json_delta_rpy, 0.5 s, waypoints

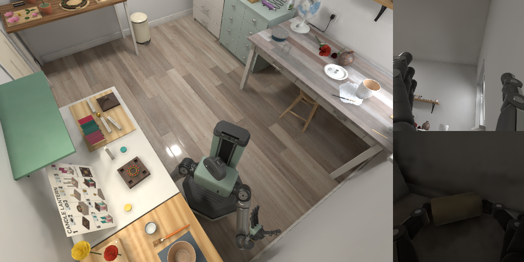R 759 -577 128, 92 -24 -30, -21 -97 12, 70, tips 0 -48 145, 23 94 135, 0 40 146, -23 95 135. L 293 356 906, -46 7 89, 40 91 14, 126, tips 0 76 145, 23 -74 147, 0 -74 147, -23 -74 147. Base. Camera 657 79 2105, -49 -21 -84, -44 90 3

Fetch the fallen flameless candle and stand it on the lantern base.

{"right": {"position": {"x": -14.6, "y": 8.3, "z": 9.2}, "rotation": {"roll": 0.0, "pitch": -0.1, "yaw": 0.0}, "grip": 0.44, "thumb": {"thumb_x": 0.0, "thumb_y": 3.0, "thumb_z": 0.0}, "index": {"index_x": 0.0, "index_y": -1.0, "index_z": 0.5}, "middle": {"middle_x": 0.0, "middle_y": -4.1, "middle_z": -0.2}, "ring": {"ring_x": 0.0, "ring_y": -0.8, "ring_z": 0.6}}, "left": {"rotation": {"roll": -0.1, "pitch": 0.0, "yaw": 0.0}, "index": {"index_x": 0.0, "index_y": -0.1, "index_z": 0.0}, "middle": {"middle_x": 0.0, "middle_y": -0.1, "middle_z": 0.0}, "ring": {"ring_x": 0.0, "ring_y": -0.1, "ring_z": 0.0}}, "base": {"forward": -0.1, "left": 0.1, "turn_left": 0.0}}
